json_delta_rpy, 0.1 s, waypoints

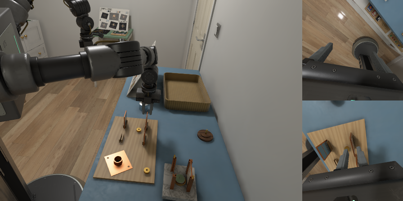R 609 -86 115, 0 0 -100, 89 -45 0, 24. L 413 364 232, 0 0 -100, 0 -100 0, 110. Base. Camera 307 -737 667, 36 74 -56, 92 -40 7

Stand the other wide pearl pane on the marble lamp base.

{"right": {"position": {"x": 0.4, "y": 0.7, "z": -28.3}, "rotation": {"roll": 0.1, "pitch": -0.1, "yaw": 0.0}}, "left": {"position": {"x": 0.1, "y": 0.4, "z": -0.2}}, "base": {"forward": 0.3, "left": 0.0, "turn_left": 0.1}}
